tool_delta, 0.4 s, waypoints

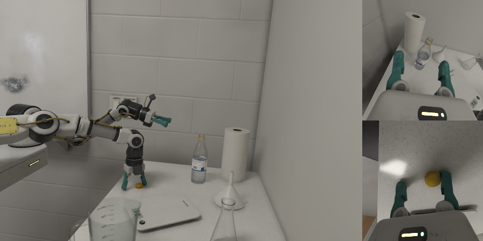R -160 477 955, 2 100 1, 84 -2 54, 72. L -48 241 1098, 96 24 -12, -12 0 -99, 72. Camera 1402, 1 21 98, 100 -6 0

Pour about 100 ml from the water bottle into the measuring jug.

R500495499502500500500 L500500500
